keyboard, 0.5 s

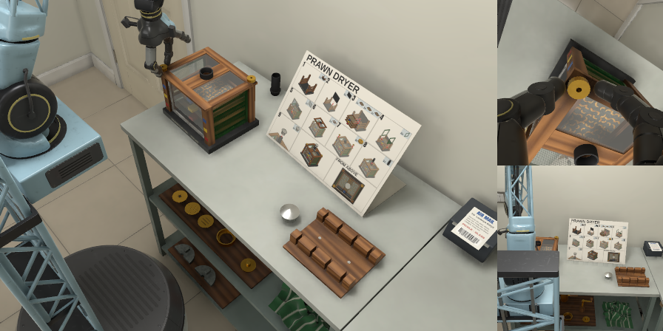R -268 865 1211, 3 100 8, 34 -8 94, 33, tips 0 -30 176, 30 124 157, 0 27 178, -30 124 157. Camera 1066, 0 74 67, 100 0 0

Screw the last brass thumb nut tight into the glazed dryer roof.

> d1 s1 l1 x12 thumb 0 8 0 middle 0 -7 0
